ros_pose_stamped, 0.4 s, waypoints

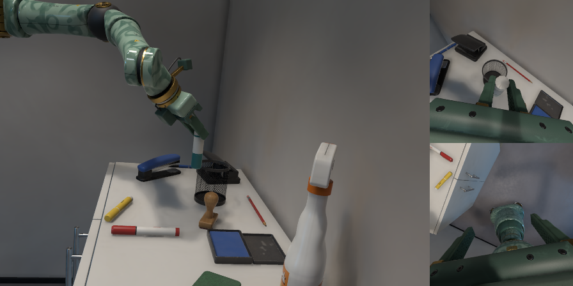R 412 -2 319, 0 0 -100, 0 -100 0, 110. L 651 405 190, 20 71 -67, 96 -27 0, 24. Camera 1189 -320 394, -54 80 -24, 81 58 11
right_pose: {position: {x: 0.4119, y: -0.0022, z: 0.3188}, orientation: {x: 1.000, y: 0.000, z: -0.001, w: 0.000}}
right_gripper: {position: 0.1100}
left_pose: {position: {x: 0.6513, y: 0.4054, z: 0.1899}, orientation: {x: -0.728, y: -0.554, z: -0.321, w: 0.245}}
left_gripper: {position: 0.0238}

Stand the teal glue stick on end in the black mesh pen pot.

right_pose: {position: {x: 0.4117, y: -0.0021, z: 0.3189}, orientation: {x: 1.000, y: 0.000, z: 0.000, w: 0.000}}
left_pose: {position: {x: 0.6589, y: 0.4161, z: 0.2014}, orientation: {x: -0.726, y: -0.555, z: -0.324, w: 0.244}}
left_gripper: {position: 0.0158}
